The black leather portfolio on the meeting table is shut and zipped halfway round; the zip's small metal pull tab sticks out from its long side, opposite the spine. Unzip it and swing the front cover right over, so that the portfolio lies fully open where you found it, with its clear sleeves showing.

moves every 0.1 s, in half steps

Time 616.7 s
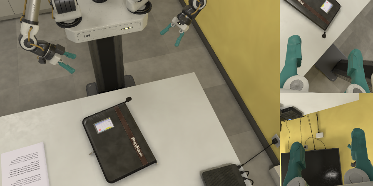C556 R434721432573568500491510599072e418632485 L535720467443568455428484568072e516631520

R500498502 L500498502
R500502502 L500502502
R500514502e500514500 L500514502e500514500
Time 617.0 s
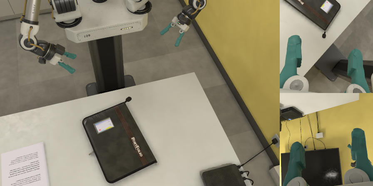C556 R434721432573568500491510599072e418632485 L535720467443568455428484568072e516631520

R500528502e500530502 L500528502e498530502
R500542502e500544502 L498542502e498544502
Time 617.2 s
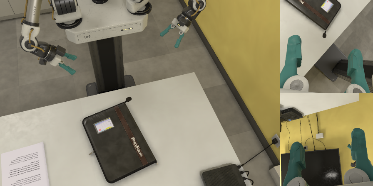C556 R434723432573568500491510599072e418635485 L535722467443568455428484568072e516634520

R498552502e501548494 L498552502e503548496
R498554502e503548490 L500554502e507548495
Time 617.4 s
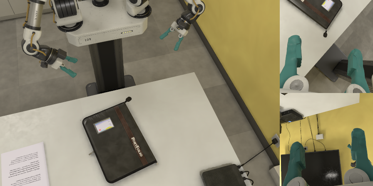C556 R434729432573568500491510599072e418640484 L535729467443568455428484568072e517638520

R500550502e503546494 L500548502e505546497
R500544502e500544500 L500544502e500544500
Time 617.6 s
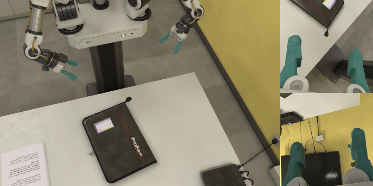C556 R434735432573568500491510599072e419644484 L535734466443568455428484568072e517643519

R499540504e498544502 L499540504e498544502
R497540504e499544504 L497540504e498544502
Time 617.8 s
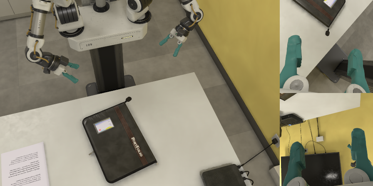C556 R434739432573568500491510599072e419649484 L535738467443568455428484568072e517648519

R498542502e500544502 L498542502e500544502
R500542502e500544500 L500544502e500544500
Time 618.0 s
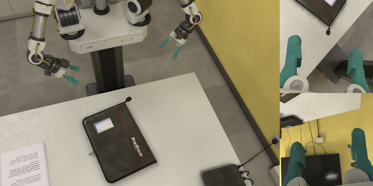C556 R434743432573568500491510599072e419653484 L535743467443568455428484568072e517652520

R500542502e500544500 L500544502e500544500
R500544502e500544500 L500542502e500544500
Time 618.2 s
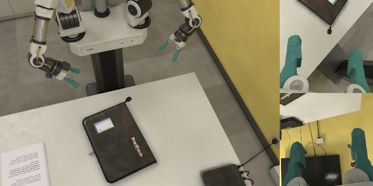C556 R434748432573568500491510599072e419658484 L535747467443568455428484568072e517657519

R500536502e499542504 L500536502e495542503
R500526502e496536512 L500524502e491538507
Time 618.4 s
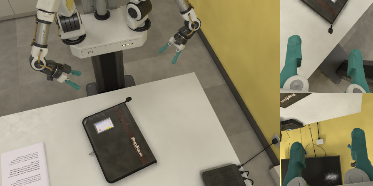C556 R434751432573568500491510599072e419662484 L535751467443568455428484568072e517661520

L498510502
hold
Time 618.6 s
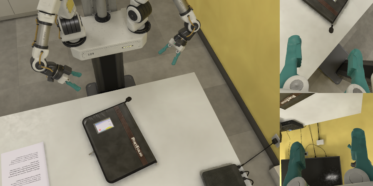C556 R434753432573568500491510599072e418665486 L535753467443568455428484568072e516664521

hold
hold
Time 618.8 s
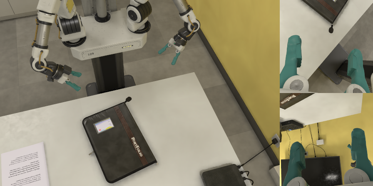C556 R434753432573568500491510599072e418665485 L535753467443568455428484568072e516663520

hold
R498502500500502500500
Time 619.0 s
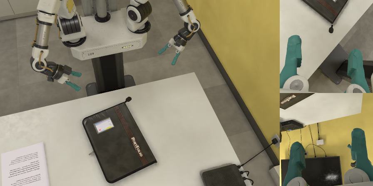C556 R434753432573568500491510599072e418665485 L535753467443568455428484568072e516663520

R500512484506514501500 L493504493
R505522468512528502500 L486510484498500500500
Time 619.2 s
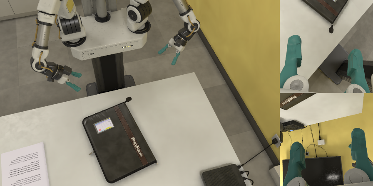C556 R434754431573568498494509599072e419665484 L535753466443568455428484568072e516663520

R506530458516536502500 L482514475
R507532456516538502500 L478514470
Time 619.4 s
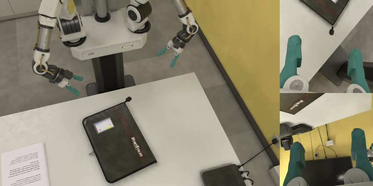C556 R435757426572569493506503600072e420666481 L533755463443568454428485568072e517664519

R505532456516538502500 L475518466498500500500
R504530458516538502500 L471520463
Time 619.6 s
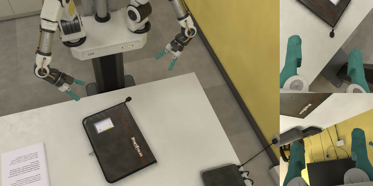C556 R435760423571570490516499599072e421668478 L531756461442568454428485568072e518664517

R504530458516538502500 L468524459496502499500
R506530460514538502500 L466524456
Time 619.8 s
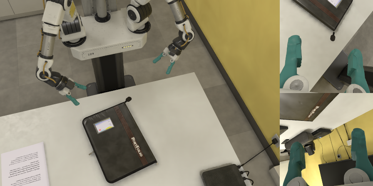C556 R436763418569571485528493596072e423669475 L528758457442568454428485568072e519665515

R504530460514538502500 L466524456496500499500
R504530462516538502500 L466524458496500499500
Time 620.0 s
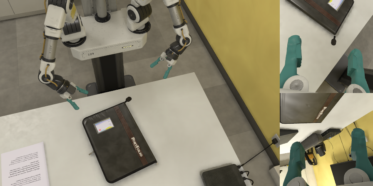C556 R436766414566573480540488591072e424671472 L525761452442567454429486569072e520666512

R504530462516538502500 L466526458496500499500
R505530464516538502500 L466526458496500499500
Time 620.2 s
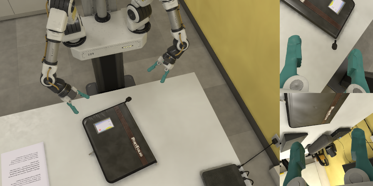C556 R437770409562575475554482582072e426672470 L520765446442566453429487569072e521668509

R503528464516540502500 L466526456496500499500
R503528466516540504500 L466526456496500499500
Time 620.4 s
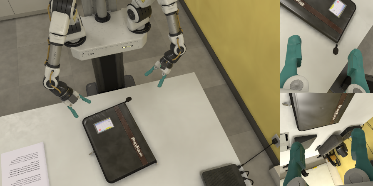C556 R437773406559576473562479576072e427674468 L518767443442566453429488570072e522669505

R503528466514538504500 L468526457496500499500
R503530466514538502500 L466526456496500499500
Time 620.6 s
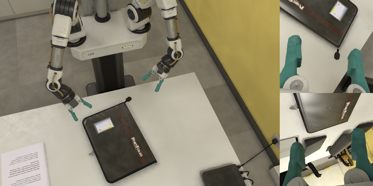C556 R438777402553579469574476563072e429676466 L514770437441565452430488570072e523671501

R503530468516538502500 L468526457496500499500
R503530470516538502500 L466528456496502499500
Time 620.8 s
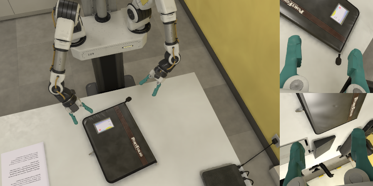C556 R438780398548581467582473551072e431678464 L510773432441565452430489570072e524674498

R505528470516538502500 L468528459496502499500
R503528470516538502460 L468528459496500499500
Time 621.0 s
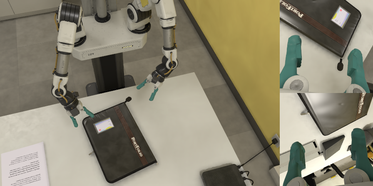C556 R438783395543584466587471539072e433680462 L507776428441564452431490571072e525677494

R502528472516538504460 L468528459496500499500
R502528474516538504460 L468530457496500499500
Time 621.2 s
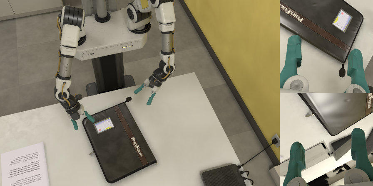C556 R439786392538586466592470525072e436683460 L504779424441564451431491571072e526680490

R502528474516538502500 L468530459494500499500
R502528474516538502460 L470532459
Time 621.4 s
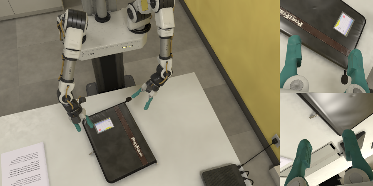C556 R439789389532588466595470511034e438686458 L501783419441563450431492572072e526683486

R502528476516538502483 L470532459496500499500
R503528478514536504500 L470530459496502499500
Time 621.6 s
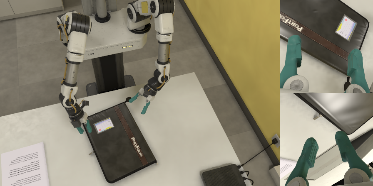C556 R439791387528590467595470500027e441689457 L498785416441563450431492572072e526687483

R503528478514536504500 L470532459494502499500
R501526478516538502500 L470532459494500499500
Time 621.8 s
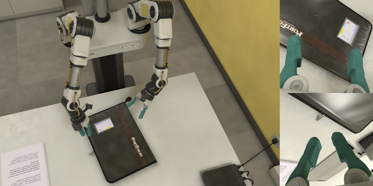C556 R440795384522592469594472483017e445693455 L494789410440562450432493573072e526691479

R501526480516538502500 L470534461494500499500
R501528480516538502500 L470534461
